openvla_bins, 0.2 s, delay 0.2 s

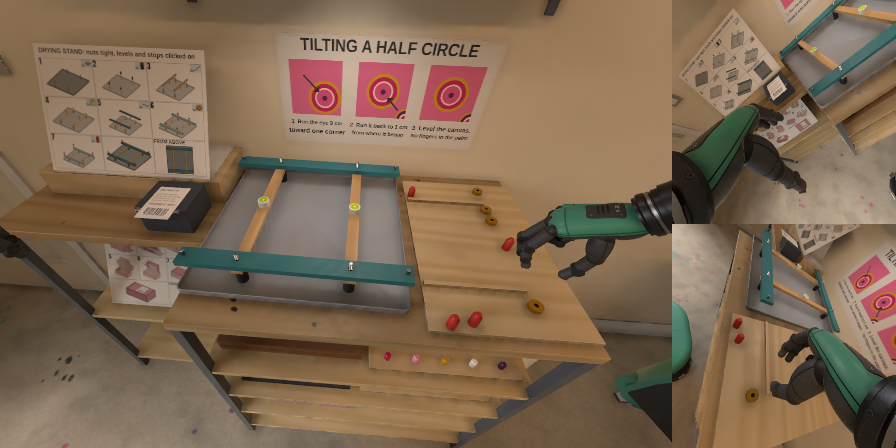R 351 70 467, -3 72 69, -86 -37 35, 40, tips 15 19 124, 24 75 125, 6 75 125, -10 40 66, -21 39 60. L -411 72 309, -1 73 68, -11 67 -73, 96, tips 15 12 123, 21 -106 124, 4 -106 125, -13 -107 122, -28 -104 102. Base. Head -15 38. Camera 490, 2 -73 -68

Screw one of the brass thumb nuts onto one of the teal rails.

131 142 140 128 127 127 107 128 128 128 128 128 128 128 128 128 128 128 128 128 128 128 128 128 128 128 128 128 255 128 128 128 128 128 128 128 128 128 128 128 128 128 128 128 128 128 128 128 128
